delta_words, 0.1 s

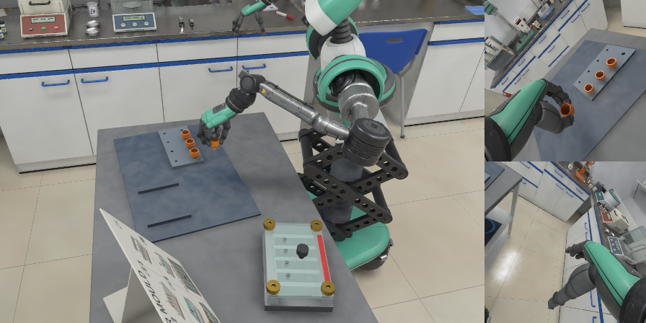R 47 637 1676, 0 100 0, -100 0 2, 96, tips 15 -12 123, 21 106 124, 4 106 125, -13 107 122, -28 104 102. L -63 717 1023, 0 100 0, 100 0 6, 19, tips 15 -29 124, 24 -64 125, 6 -63 125, -10 -40 59, -19 -35 58. Base. Camera 844, 2 61 79, 100 -3 0

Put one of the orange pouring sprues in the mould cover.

R right 0 tipaway 0 L right 29 up 4 near 47 tipaway 0 close 15t502485495i499508498m500508497r500500499l501500500 B500500500
